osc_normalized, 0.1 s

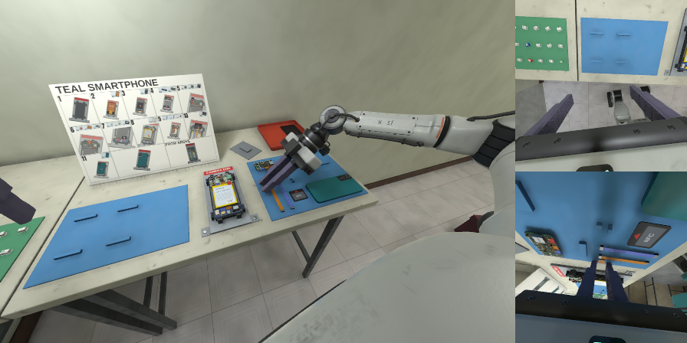R 451 -233 24, 13 70 -71, -98 18 0, 20. L 418 249 208, 0 0 -100, 0 -100 0, 128. Head -28 42. Camera 144 -40 407, 65 -35 -67, -48 -88 0

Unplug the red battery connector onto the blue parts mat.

[0.001, 0.003, 0.039, 0.000, 0.000, 0.000, 0.69, 0.000, 0.000, 0.000, 0.000, 0.000, 0.000, -1.00, 0.000, 0.000]
